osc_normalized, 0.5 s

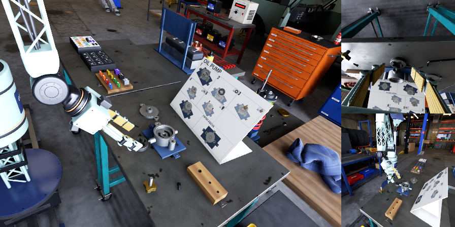R 471 -573 62, 68 -13 -72, 19 98 0, 100. Base. Camera 197 -1081 631, 53 60 -61, 81 -56 16

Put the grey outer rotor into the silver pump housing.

[0.154, -0.033, -0.134, 0.002, 0.002, 0.024, -0.13, 0.000, 0.000, 0.000]
